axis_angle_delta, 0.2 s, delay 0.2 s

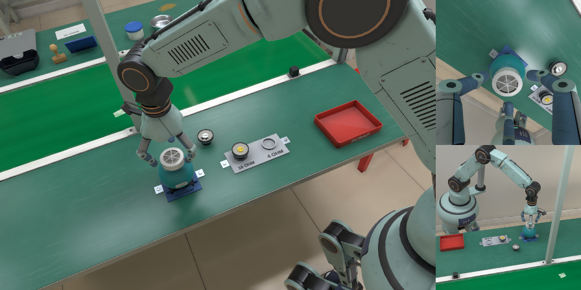R 483 231 130, 1 1 -100, -21 -98 -1, 74, tips 0 -45 146, 39 21 146, -38 24 146. Base. Camera 57 444 709, 48 -41 -78, -72 -69 -8

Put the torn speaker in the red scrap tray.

position: 1.9 -5.8 1.3; rotation: 0.30 -0.85 -0.44 7.7; gripper: 7.6; thumb: 0.0 -0.2 0.0; index: 0.1 0.2 0.0; middle: -0.2 0.0 0.1
base: 0.0 0.0 0.0
